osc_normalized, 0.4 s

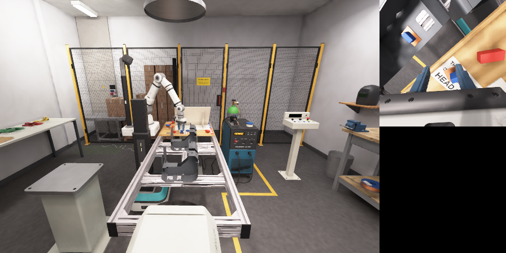R -104 -408 116, -1 -1 -100, 61 79 -2, 51. Base. Camera -1690 -531 638, 96 2 -30, 2 -100 0

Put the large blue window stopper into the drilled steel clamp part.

[0.197, -0.004, 0.108, 0.012, 0.000, 0.393, 0.07, 0.000, 0.000, 0.000]
